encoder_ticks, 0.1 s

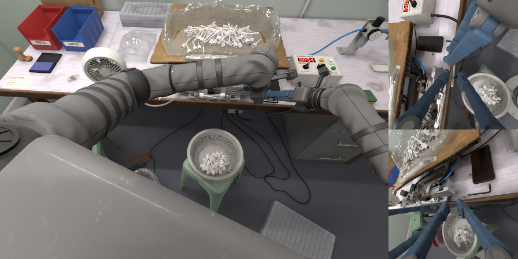R joints 47 29 -54 82 88 -56 28, 663 -34 852, 38 67 -63, 45 -74 -51, 18. L joints 57 19 -68 93 66 -98 22, 626 14 860, 48 -13 -87, -85 -32 -42, 20. Camera 82 29 1412, 47 22 -85, 42 -91 0
2580,2376,1436,2986,3049,1410,2365,18,2698,2266,1276,3111,2802,938,2294,20

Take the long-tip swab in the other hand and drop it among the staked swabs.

2580,2376,1436,2986,3049,1410,2364,14,2694,2264,1274,3101,2793,950,2285,20
